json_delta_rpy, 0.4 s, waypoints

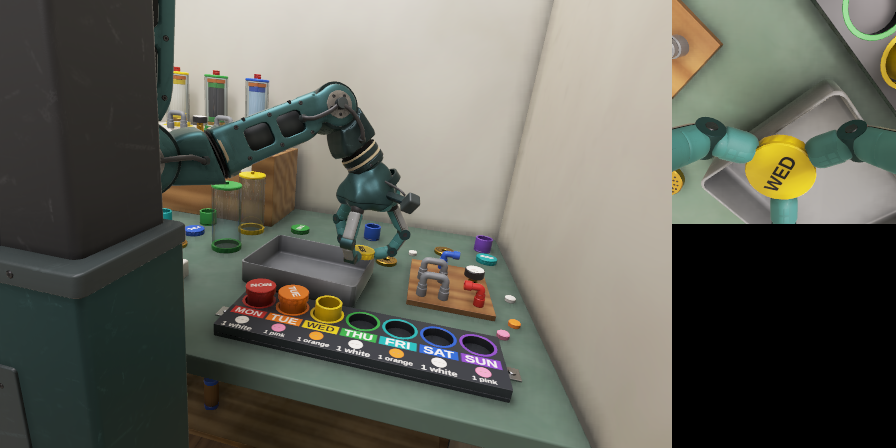R 254 -227 64, 1 0 -100, -31 95 0, 36, tips 0 -27 136, 21 12 134, -24 14 135. Base. Camera -343 -299 317, 93 18 -31, 22 -97 9

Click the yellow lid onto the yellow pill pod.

{"arm": {"position": {"x": -100.9, "y": 21.5, "z": -10.8}, "rotation": {"roll": 0.2, "pitch": 0.0, "yaw": -12.0}, "grip": 0.15, "thumb": {"thumb_x": 0.0, "thumb_y": 19.6, "thumb_z": -12.6}, "index": {"index_x": -21.0, "index_y": -11.0, "index_z": -13.0}, "middle": {"middle_x": 24.8, "middle_y": -13.9, "middle_z": -17.9}}}
